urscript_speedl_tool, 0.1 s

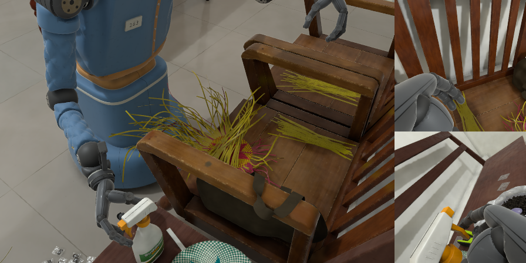R -140 697 395, 89 24 -38, -42 13 -90, 52, tips 17 0 123, 28 93 124, 6 44 75, -13 40 66. L 362 504 929, -48 83 -28, -79 -26 56, 60, tips 17 -9 124, 27 -85 125, 6 -85 125, -16 -85 121. Camera 859, 0 71 71, 100 0 0

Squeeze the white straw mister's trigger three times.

speedl(in_tool([0.005, 0.001, 0.011, 0.00, 0.00, 0.00]), a=5) # right
rq_move(115) # right
set_thumb([0.000, 0.000, 0.000]) # right
set_index([0.000, 0.000, 0.000]) # right
set_middle([0.000, 0.000, 0.000]) # right
set_ring([0.000, 0.000, 0.000]) # right
speedl(in_tool([0.000, 0.000, 0.000, 0.00, 0.00, 0.00]), a=5) # left
rq_move(96) # left
set_thumb([0.000, 0.000, 0.000]) # left
set_index([0.000, 0.000, 0.000]) # left
set_middle([0.000, 0.000, 0.000]) # left
set_ring([0.000, 0.000, 0.000]) # left
